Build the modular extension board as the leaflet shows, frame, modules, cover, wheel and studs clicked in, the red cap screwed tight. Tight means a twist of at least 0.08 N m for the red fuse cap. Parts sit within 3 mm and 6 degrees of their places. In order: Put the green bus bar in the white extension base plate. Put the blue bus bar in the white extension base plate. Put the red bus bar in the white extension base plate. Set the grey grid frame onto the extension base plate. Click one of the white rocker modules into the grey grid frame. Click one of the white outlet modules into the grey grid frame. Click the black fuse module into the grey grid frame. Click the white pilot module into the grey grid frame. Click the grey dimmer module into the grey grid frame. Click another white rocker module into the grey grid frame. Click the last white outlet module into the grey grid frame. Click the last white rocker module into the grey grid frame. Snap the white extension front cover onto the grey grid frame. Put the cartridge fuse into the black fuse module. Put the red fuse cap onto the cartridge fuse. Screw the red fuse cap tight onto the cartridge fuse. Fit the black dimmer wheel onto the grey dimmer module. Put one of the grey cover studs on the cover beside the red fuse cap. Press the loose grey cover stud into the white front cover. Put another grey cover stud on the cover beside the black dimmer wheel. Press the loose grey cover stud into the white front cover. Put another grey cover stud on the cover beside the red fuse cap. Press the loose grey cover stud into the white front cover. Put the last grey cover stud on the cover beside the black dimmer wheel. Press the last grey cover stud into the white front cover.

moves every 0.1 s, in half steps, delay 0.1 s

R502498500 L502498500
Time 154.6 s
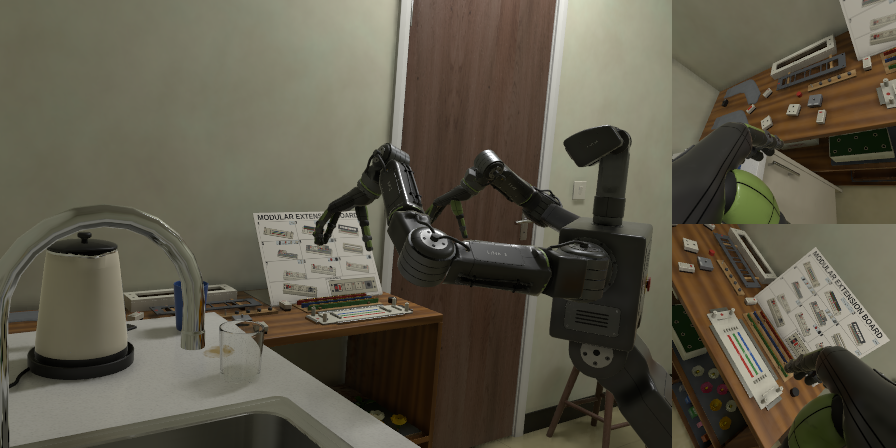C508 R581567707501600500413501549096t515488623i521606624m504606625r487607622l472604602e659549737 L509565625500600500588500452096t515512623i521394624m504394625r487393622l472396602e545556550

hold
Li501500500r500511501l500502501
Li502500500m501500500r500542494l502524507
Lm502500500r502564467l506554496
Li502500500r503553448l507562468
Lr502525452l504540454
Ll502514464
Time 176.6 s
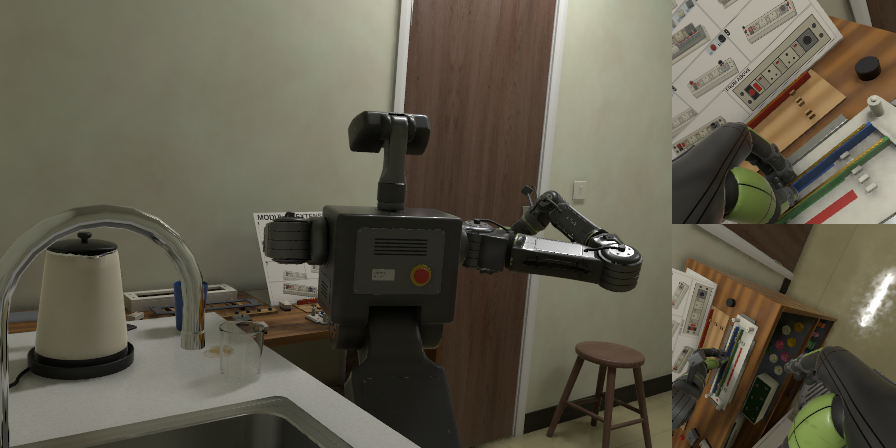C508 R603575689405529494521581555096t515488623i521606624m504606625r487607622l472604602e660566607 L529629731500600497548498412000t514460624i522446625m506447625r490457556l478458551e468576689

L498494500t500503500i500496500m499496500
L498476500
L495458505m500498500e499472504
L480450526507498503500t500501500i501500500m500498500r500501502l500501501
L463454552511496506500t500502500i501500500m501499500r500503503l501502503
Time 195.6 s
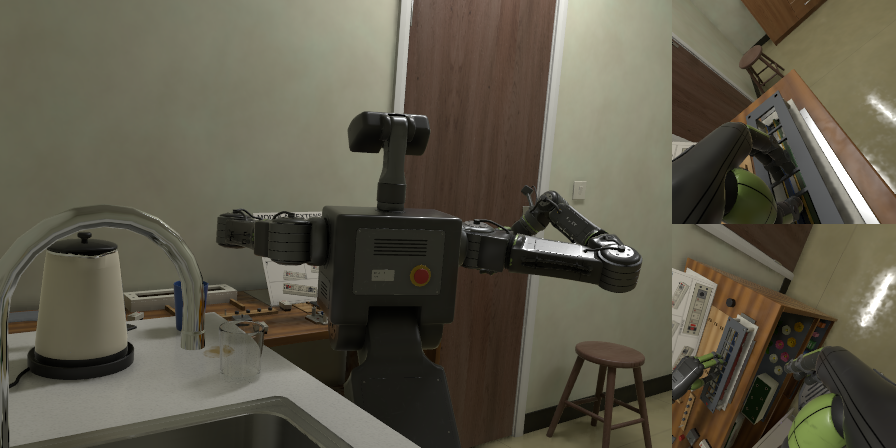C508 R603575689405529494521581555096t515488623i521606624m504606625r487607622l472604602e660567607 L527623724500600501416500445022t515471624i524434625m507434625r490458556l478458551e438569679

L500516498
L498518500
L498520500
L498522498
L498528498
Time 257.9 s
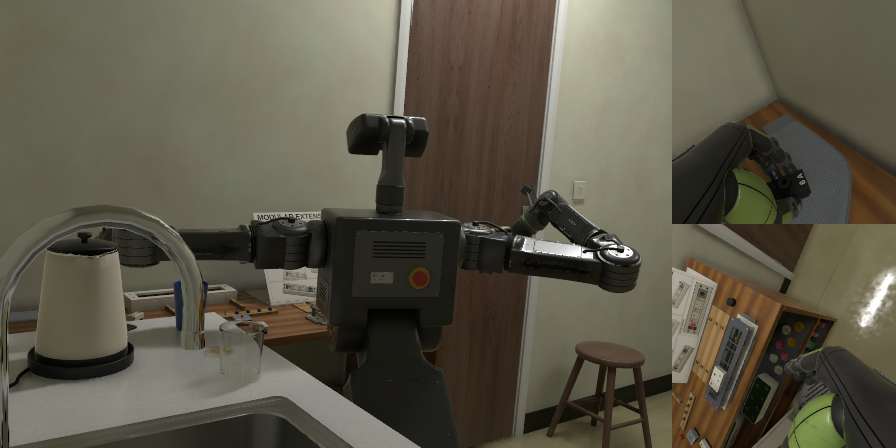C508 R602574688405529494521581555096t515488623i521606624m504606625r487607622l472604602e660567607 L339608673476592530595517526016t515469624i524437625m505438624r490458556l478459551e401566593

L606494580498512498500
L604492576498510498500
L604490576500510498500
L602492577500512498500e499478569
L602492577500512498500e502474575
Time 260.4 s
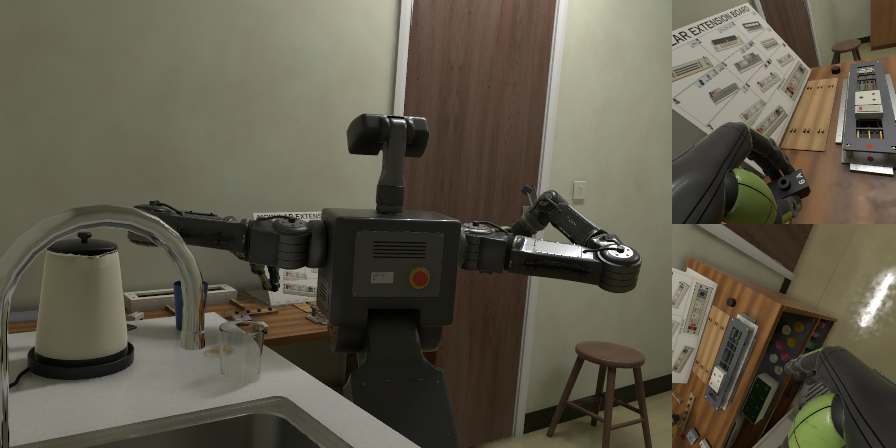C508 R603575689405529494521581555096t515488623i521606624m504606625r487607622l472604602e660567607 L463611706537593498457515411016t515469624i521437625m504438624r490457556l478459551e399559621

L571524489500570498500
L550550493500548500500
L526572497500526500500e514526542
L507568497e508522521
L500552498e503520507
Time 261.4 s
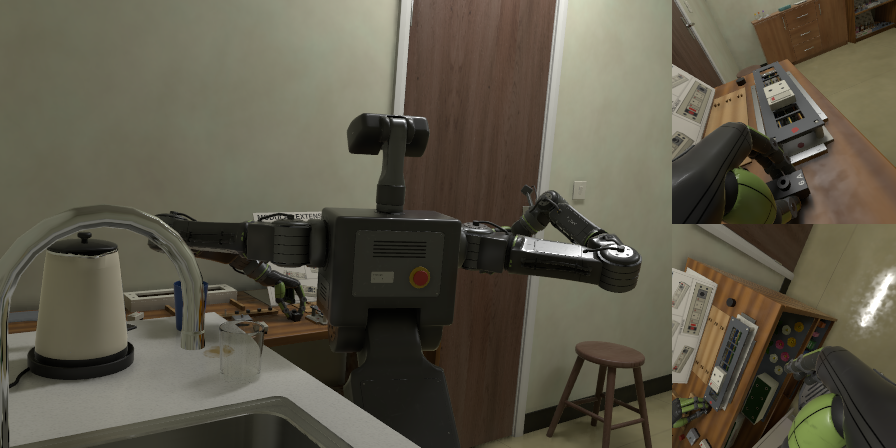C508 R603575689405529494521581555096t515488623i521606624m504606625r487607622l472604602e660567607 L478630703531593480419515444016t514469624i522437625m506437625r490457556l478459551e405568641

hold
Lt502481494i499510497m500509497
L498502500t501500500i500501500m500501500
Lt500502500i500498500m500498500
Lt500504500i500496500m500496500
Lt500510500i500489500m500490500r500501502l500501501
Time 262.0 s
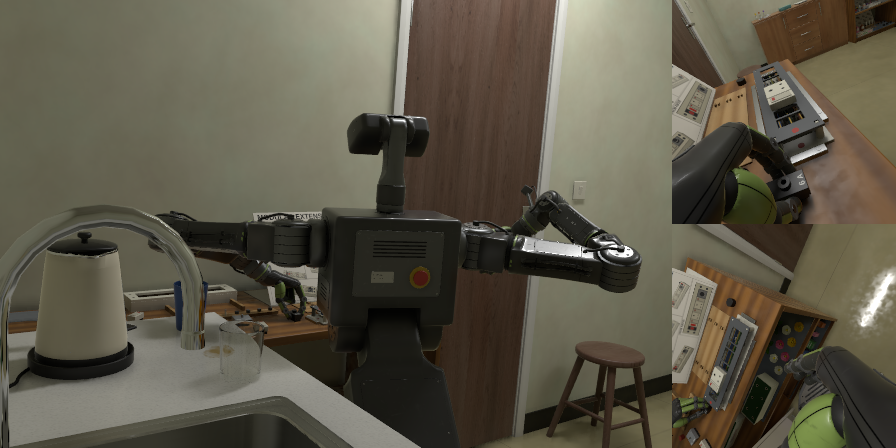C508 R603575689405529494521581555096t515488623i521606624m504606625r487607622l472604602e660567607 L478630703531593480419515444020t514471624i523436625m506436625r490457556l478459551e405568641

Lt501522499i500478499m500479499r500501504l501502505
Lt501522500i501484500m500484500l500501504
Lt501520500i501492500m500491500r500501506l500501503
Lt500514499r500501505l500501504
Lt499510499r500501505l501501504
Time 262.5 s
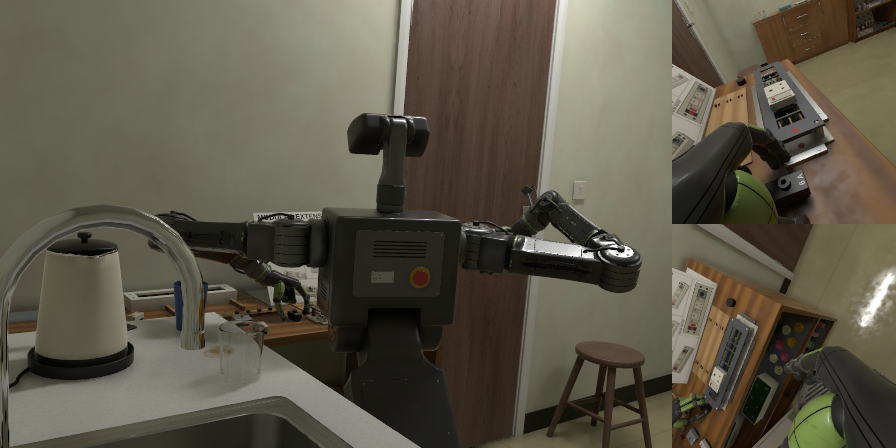C508 R603575689405529494521581555096t515488623i521606624m504606625r487607622l472604602e660567607 L479630703531593480419515443057t516489624i523416625m506417625r490459561l478460555e405568641

L498502498t498507500r500500502l501500504
Lt498503500r500500502
L498488498t498501501
L498464498t497500500
L500438500502510500500t499496501
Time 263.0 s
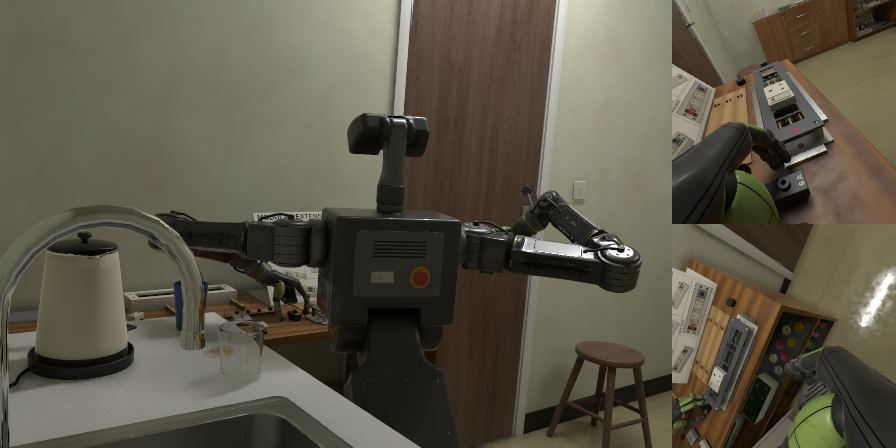C508 R603575689405529494521581555096t515488623i521606624m504606625r487607622l472604602e660567607 L478630702531593480419515444064t515496624i524417625m506417625r490459566l479461559e405567641

L500426502505528505500t500494500
L502440502508548509500t501494500e517472537
L504466501510562510500
L504486501512570510500
L504496499514572510500
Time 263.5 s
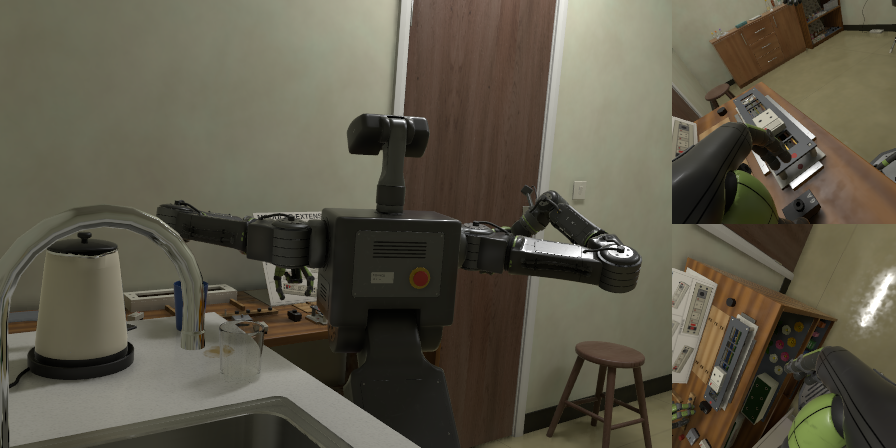C508 R603575689405529494521581555096t515488623i521606624m504606625r487607622l472604602e660567607 L479615702519596477405513472058t515490624i524418625m506417625r490459566l479461560e408562648

L504498497516572507500e537496556
L502498498517572505500
L500498498517572503500
L501500496516572499500e534496540
L502504498516572497500
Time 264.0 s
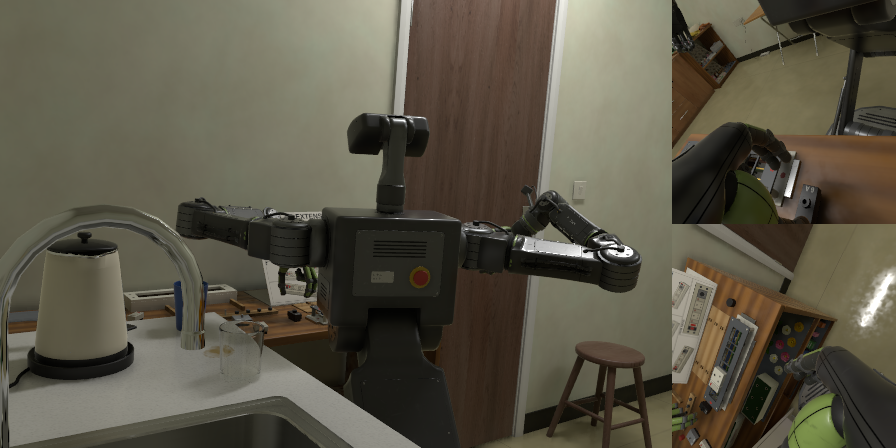C508 R603575689405529494521581555096t515488623i521606624m504606625r487607622l472604602e660567607 L479615702500599486408506539057t515490624i524418625m506417625r490459566l479461560e417562662

L500510498517570495500
L497524496513558495500e522506522
L497536496507538497500
L498532498504518499500
L498516500502506500500
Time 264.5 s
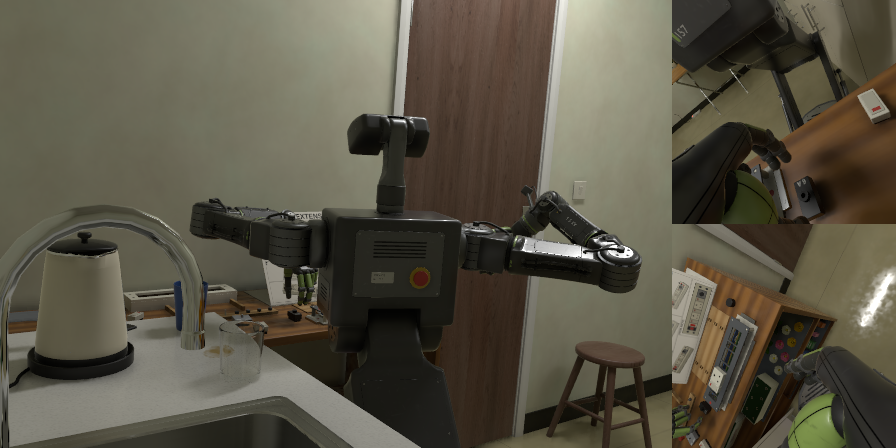C508 R603575689405529494521581555096t515488623i521606624m504606625r487607622l472604602e660567607 L479620702500600499443500582057t515490624i524418625m506417625r490459566l479461560e423563669

hold
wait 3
L498500498
L495500497
L495500495
hold
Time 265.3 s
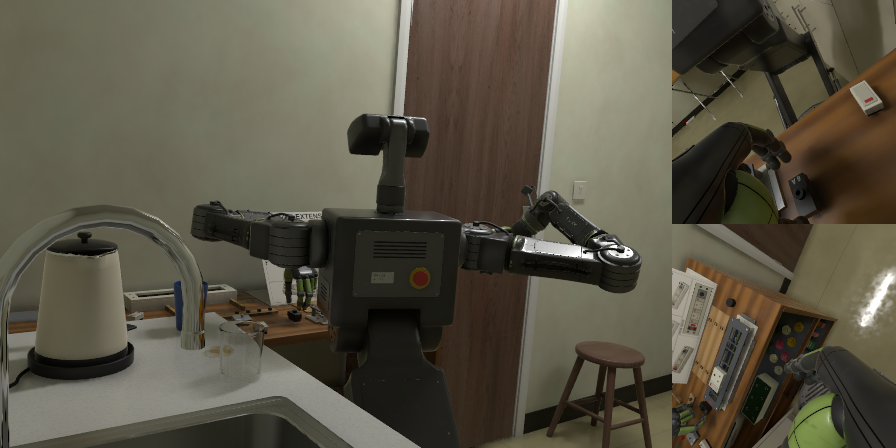C508 R603575689405529494521581555096t515488623i521606624m504606625r487607622l472604602e660567607 L479622702500600500446500584057t515490624i524418625m506417625r490459566l479461560e424564669

hold
hold
L499514504500504500500
L499530506500506500500
L499534504
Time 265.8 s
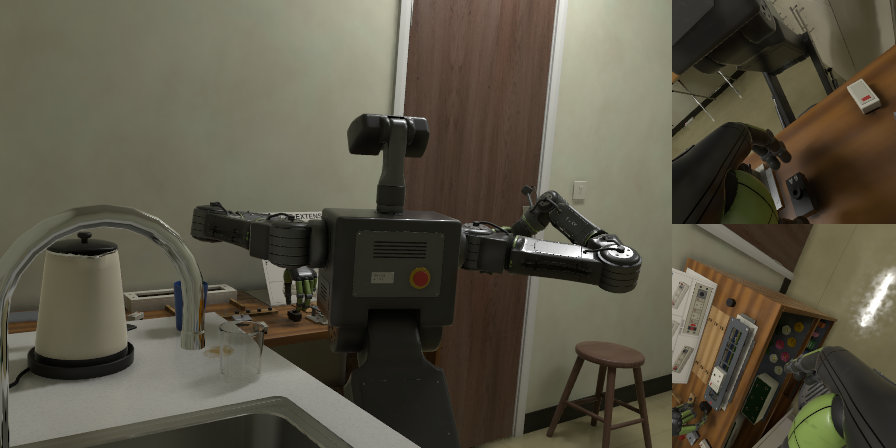C508 R603575689405529494521581555096t515488623i521606624m504606625r487607622l472604602e660567607 L479624702500600500447500585057t515490624i524418625m506417625r490459566l479461560e424564669

L498526502500502498500
L498514500
hold
hold
L498498498t500495500i500505500m500505500
hold
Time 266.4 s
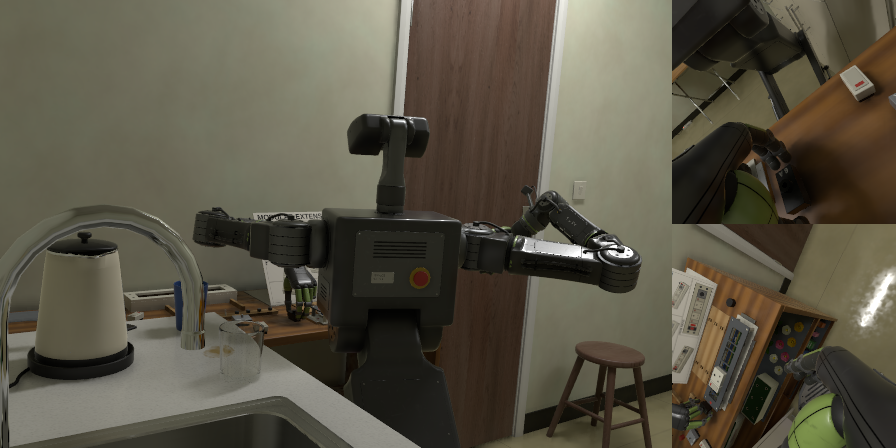C508 R603575689405529494521581555096t515488623i521606624m504606625r487607622l472604602e660567607 L479629703500600500448500586057t515489624i524418625m506417625r490459566l479461560e425568670

Lt500495500i500505500m500505500
Lt500496500i500505500m500505500
Lt500496500i500505500m500505500
Lt500496500i500505500m500505500
Lt500501500i500505500m500505500
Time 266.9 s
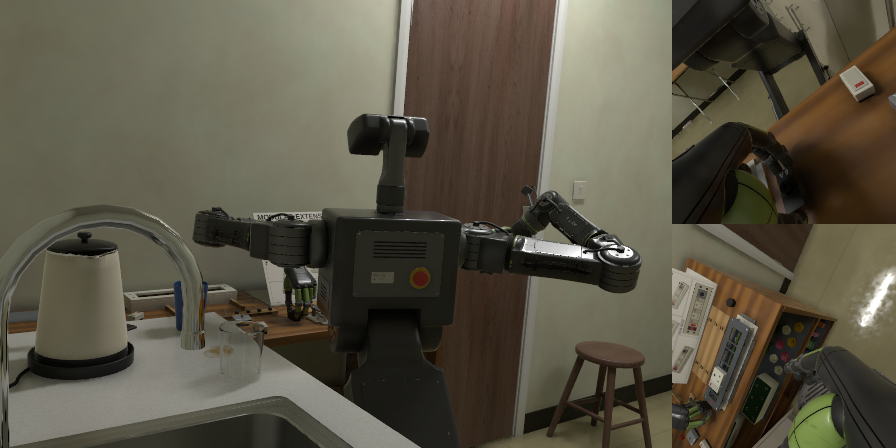C508 R603575689405529494521581555096t515488623i521606624m504606625r487607622l472604602e660567607 L479629703500600500448500586043t515483624i524425626m506425625r490459566l479461560e425568670

Lt500493499m500503499r500500499
Lt502477496i499510498m500509497r500500497l500500498
Lt503462488i498515495m500515494
L498496498t504460487i498518495m500517494r500500497l501500497
L498478498t504460486i498521494m499520493r500500497
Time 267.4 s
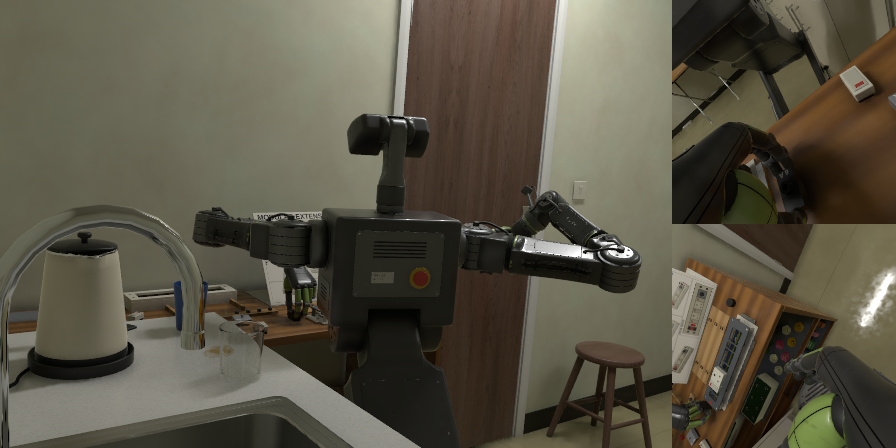C508 R603575689405529494521581555096t515488623i521606624m504606625r487607622l472604602e660567607 L479629703500600500448500586039t515481624i524427625m506427625r490460564l479461558e425568670

L500456500l501499498e498472500
L502432502r500500497l500500498
L513422502r500500497l500500498
L546438506500498500500
L580466514r500499497l500499498e550482539
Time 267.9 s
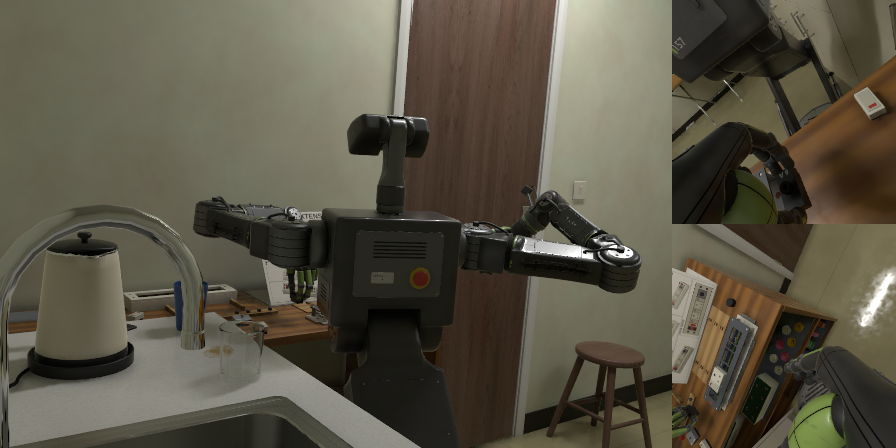C508 R603575689405529494521581555096t515488623i521606624m504606625r487607622l472604602e660567608 L481614704500600500448500585038t515481624i524428625m506427625r490460560l479460554e425561670

L595494519500496502500e564492547
L591512518500496500500e563506543
L559526509r500499498l500499498
L523532504
L502524500502498500500
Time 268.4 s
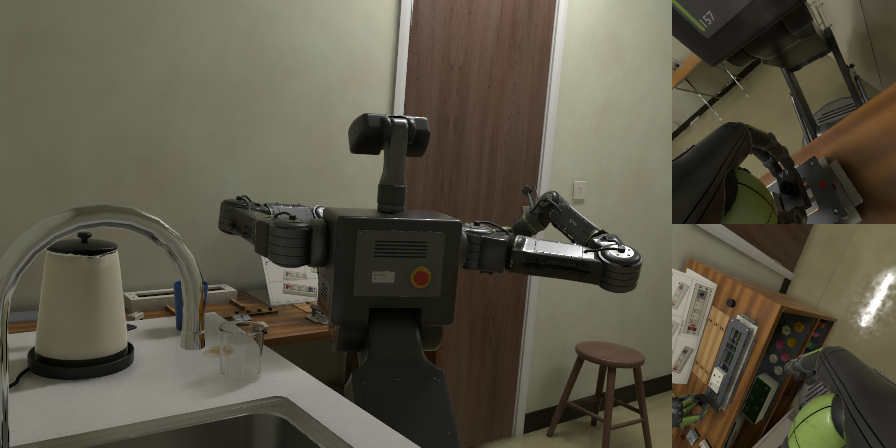C508 R603575689404529494521581555096t515488623i521606624m504606625r487607622l472604602e660567607 L502616708500600500446500584038t515481624i524428625m506427625r490458557l478459552e439561680

Lr499499499
hold
hold
hold
hold
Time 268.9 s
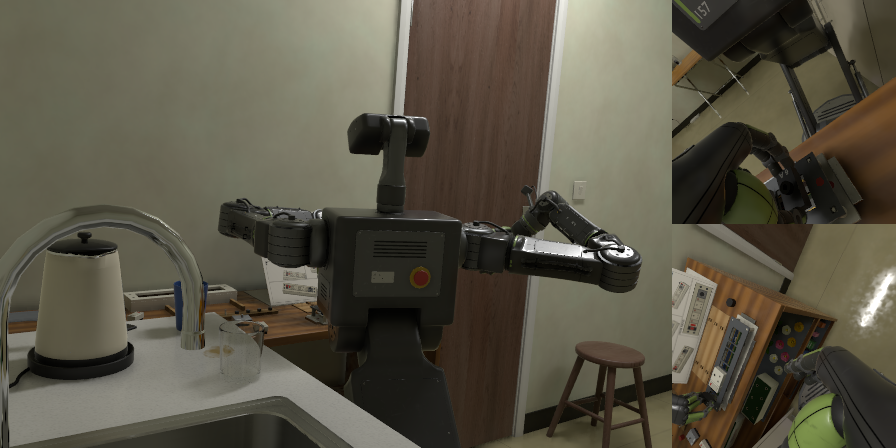C508 R603575689405529494521581555096t515488623i521606624m504606625r487607622l472604602e660567607 L502618708500600500445499584038t515481624i524428625m506427625r490458556l478459551e439562680

hold
L500500498500498498500
L500502498
L500506498
L500510500
L500516500
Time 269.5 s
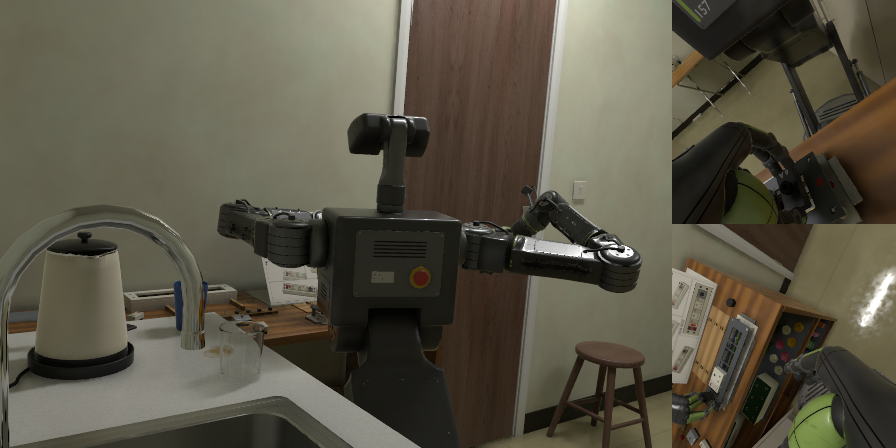C508 R603575689405529494521581555096t515488623i521606624m504606625r487607622l472604602e660567607 L502619708500600500445500583038t515481624i524428625m506427625r490458556l478459551e439563680

L498522498
L498526498
L498528498
L498526500
hold
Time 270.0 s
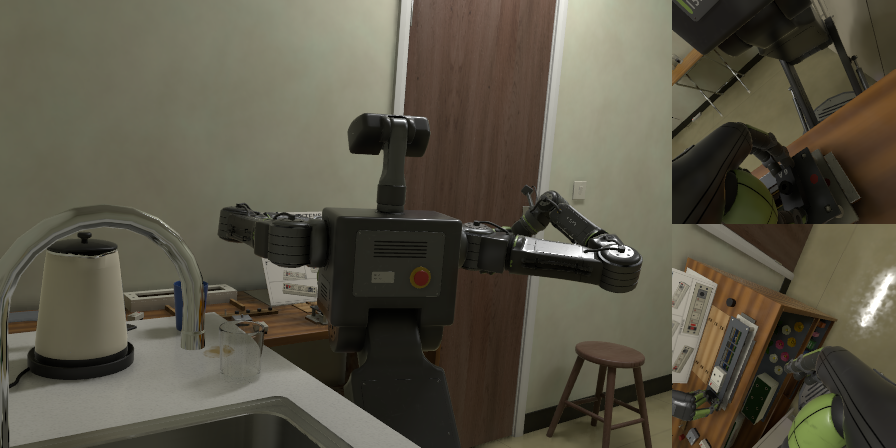C508 R603575689405529494521581555096t515488623i521606624m504606625r487607622l472604602e660567607 L502623707501600501445500583038t515481624i524428625m506428625r490458556l478459551e439566680

hold
L496508501t501479495i499510498m500510497e500496500
L496500501t500499500i500501500m500501500
L498498500t500502500i500498500m500498500
L498494500t500504500i500496500m500496500
L496478501t500508500i500491500m500491500r500501502l500501501
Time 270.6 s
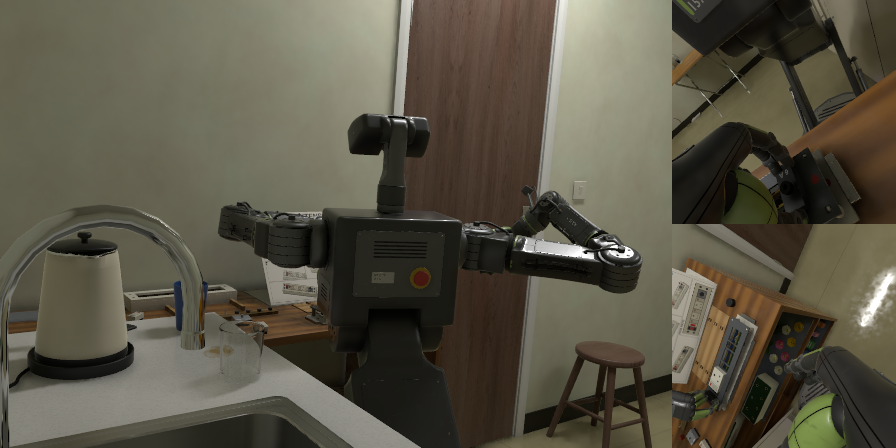C508 R603575689405529494521581555096t515488623i521606624m504606625r487607622l472604602e660567607 L502623707500600500445500583042t515483624i524426625m506426625r490458556l478459551e439565680

L498460498i500491500m500491500r501503503l501503503
L498444498t500503500i500495500m500496500r500502506l501502505
L498438498t500499500i499500500r500501504e500466498
L498448498r500500503l500500503
L500466498r500500502
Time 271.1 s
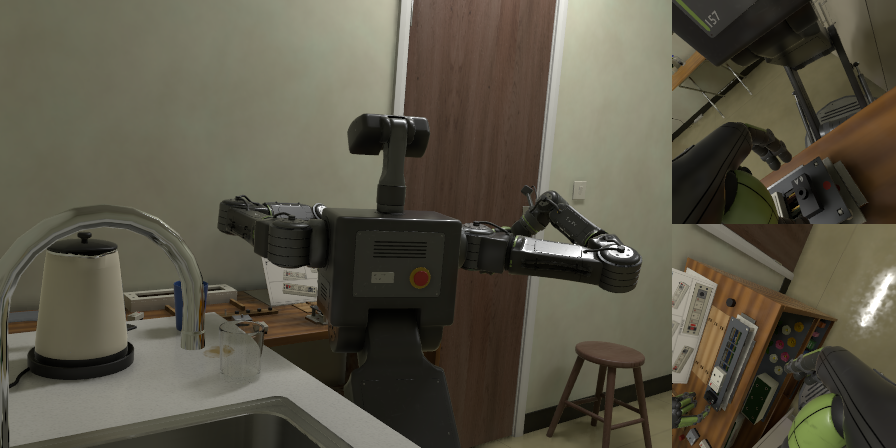C508 R603575689405529494521581555096t515488623i521606624m504606625r487607622l472604602e660567607 L502612708501600500445500583056t515489624i524418625m506418625r490460561l479461555e439559680

L500482498t500499500r500500502l500500502
Lr500500502
Lr500500502l501500502
Lr500500502
L498498500r500500502l500500502
R498490498e500490498 L498490500l500500501e500490500
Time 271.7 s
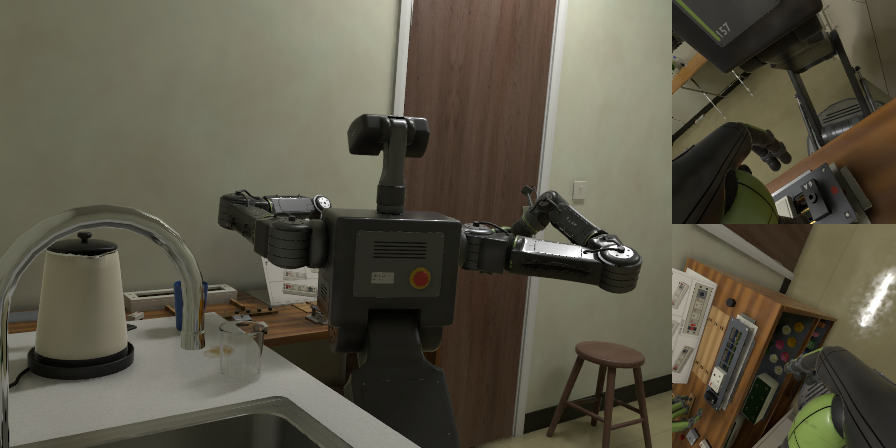C508 R603575689405529494521581555096t515488623i521606624m504606625r487607622l472604602e660567608 L502607707500600500445500583054t515488624i523419625m506419625r490460565l479461559e439557680

R498476498e500476498 L498476498e500476500
R498460498e500464500 L498462498e500462500
R498450498e501458504 L498452498e500456500
R498442500e501452504 L498444500e502450500
R498452500e500458502 L498454500e500456500
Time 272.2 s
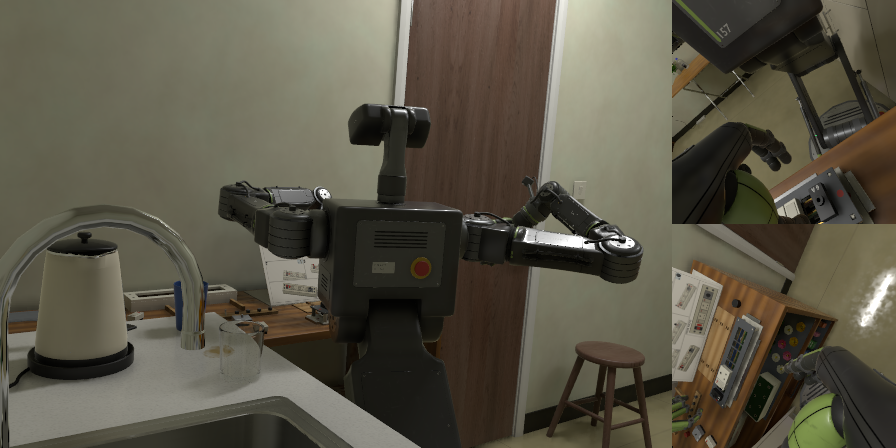C508 R603567689405529494521581555096t515488623i521606624m504606625r487607622l472604602e660560608 L502600707501600500445500583054t515488624i523419625m506419625r490460566l479461560e439550680

R498458498e500460500 L500458498e502460502
R498458498e500460498 L500460498e500460500
R500456498e500456498 L498456498e500458500
R498456498e500456498 L498456498e500458500
R498458498e500456498 L498456498e500458500
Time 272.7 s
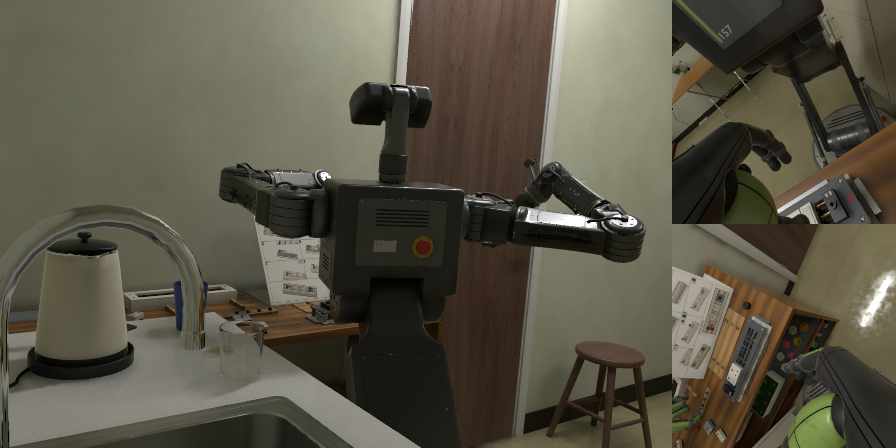C508 R603555689405529494521581555096t515488623i521606624m504606625r487607622l472604602e660548608 L502588708500600500445500583054t515488624i523419625m506419625r490460566l479461560e439538680

R498464498e499460496 L498466498e500460500
R500478498e499472496 L498480498e500472500
hold
R497498496
hold
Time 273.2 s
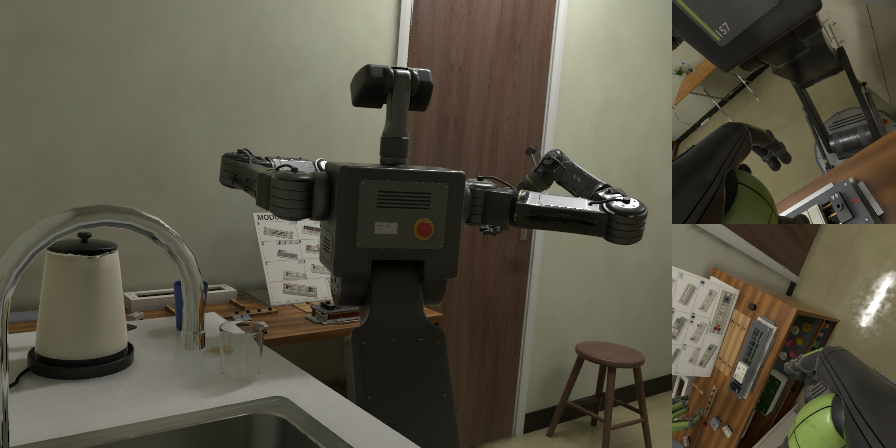C508 R603548689405529494521581555096t515488623i521606624m504606625r487607622l472604602e660540607 L502581708501600500445500583054t515488624i523419625m506419625r490460566l479461560e439530680

hold
hold
B501496504
B504486514
B509473527
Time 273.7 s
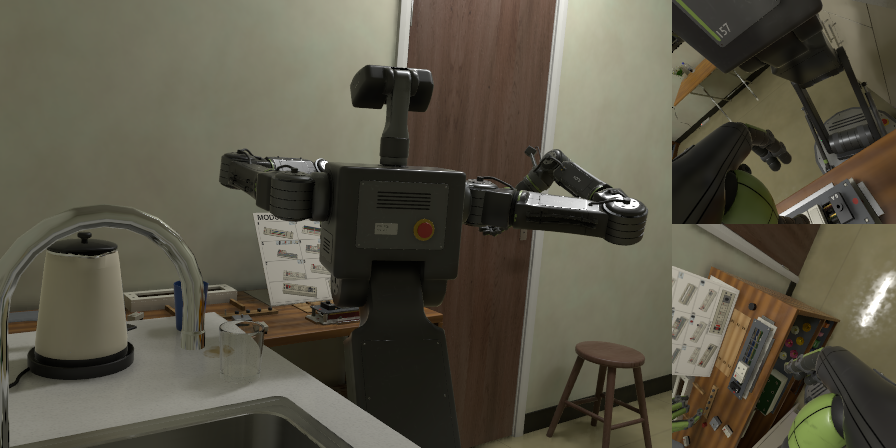C508 R602548689405529494521581555096t515488623i521606624m504606625r487607622l472604602e660540608 L502581708501600500444500583054t515488624i523419625m506419625r490460566l479461560e439530680

B513463538
B515457543
B514457543
B512464536
B508477524
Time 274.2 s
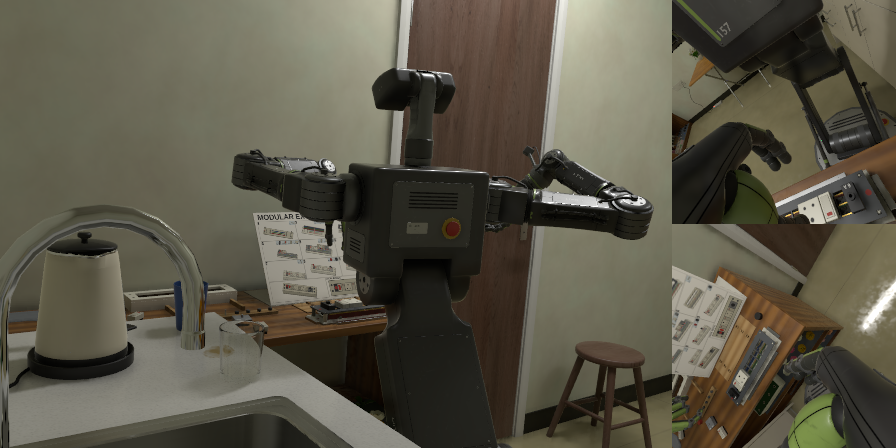C508 R610548709406529481513581557096t515488623i521606624m504606625r487607622l472604602e677540636 L508581714500600500434500575054t515488624i523419625m506419625r490460566l479461560e448530677

hold
hold
hold
hold
hold
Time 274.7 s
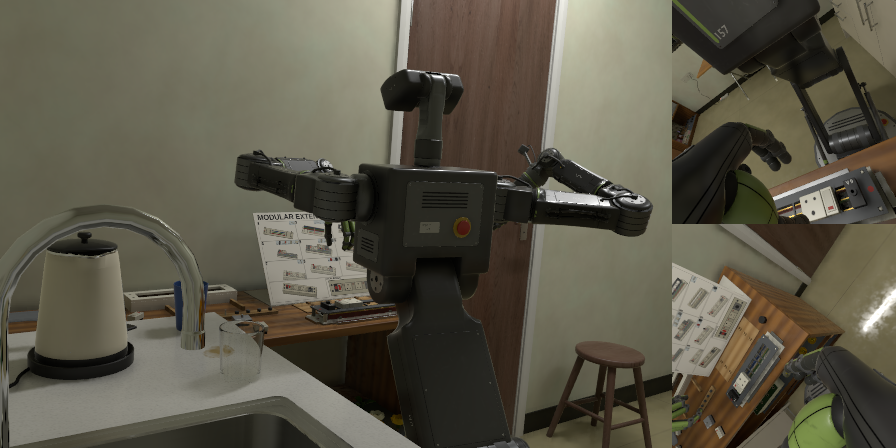C508 R608548714407530477512581558096t515488623i521606624m504606625r487607622l472604602e681540645 L506581715501600501431500572054t515488624i523419625m506419625r490460566l479461560e449530676

hold
hold
hold
hold
hold
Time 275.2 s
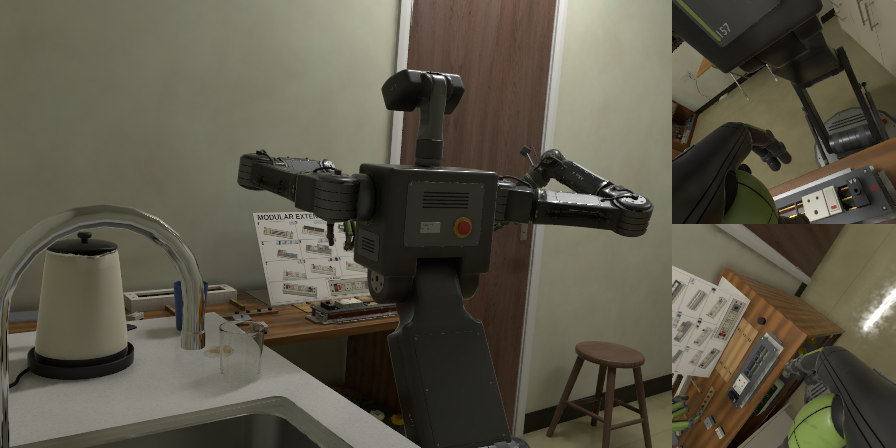C508 R610548715407529477511581557096t515488623i521606624m504606625r487607622l472604602e681540645 L508581716500600500431500572054t515488624i523419625m506419625r490460566l479461560e450530677

hold
L500498500500498502500
L494500499499494504500
L486502499497490507500
L478504500496484509500
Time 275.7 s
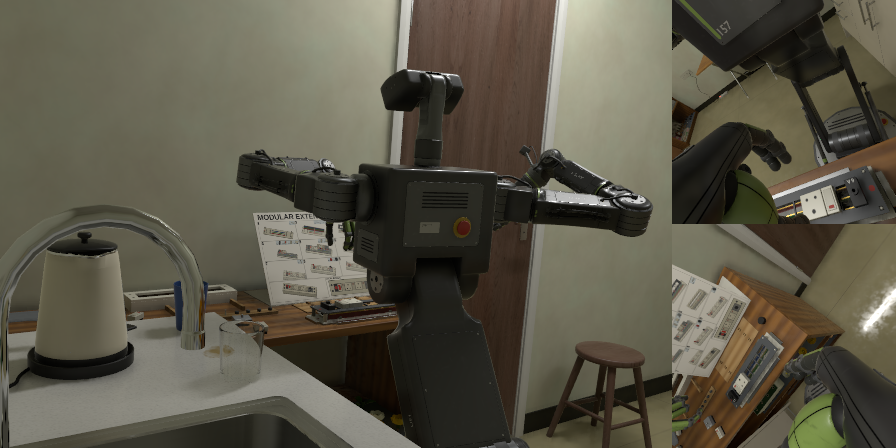C508 R610548715407529477511581557096t515488623i521606624m504606625r487607622l472604602e681540645 L507581716499600500429499571054t515488624i523419625m506419625r490460566l479461560e450530677

L472504501494478511500
L466506502493472516500e490502492
L460508501492466520500e488506490
L454508503490462522500e485508486
L449510501488456525500e485504486
